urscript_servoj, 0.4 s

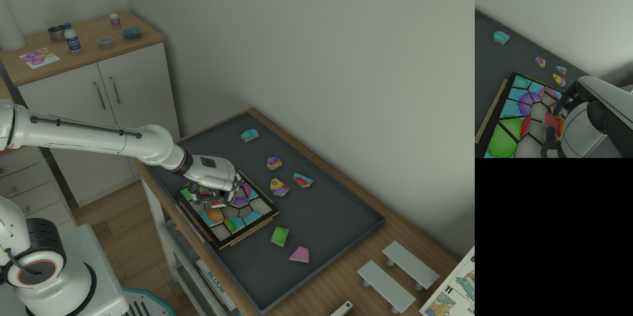R joints 2 -14 138 -36 25 35, 511 -40 43, 1 -2 -100, 94 -33 2, 16, tips 25 40 155, 24 91 157, 9 64 89, -14 61 80, -31 60 72. Torso joints 357. Base. Camera 194 -623 807, 41 61 -68, 82 -58 -3
servoj([0.0416, -0.2408, 2.4086, -0.6342, 0.4424, 0.6045])
rq_move(224)
set_thumb([0.025, 0.040, 0.155])
set_index([0.024, 0.091, 0.157])
set_middle([0.009, 0.064, 0.089])
set_ring([-0.014, 0.061, 0.080])
set_little([-0.031, 0.060, 0.072])
set_torso([0.357])
set_base([0.000, 0.000, 0.0000])

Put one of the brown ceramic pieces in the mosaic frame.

servoj([0.0091, -0.2641, 2.4464, -0.5852, 0.4305, 0.5601])
rq_move(252)
set_thumb([0.024, 0.047, 0.153])
set_index([0.025, 0.085, 0.154])
set_ring([-0.015, 0.061, 0.080])
set_little([-0.030, 0.059, 0.073])
set_base([0.000, 0.000, -0.0001])
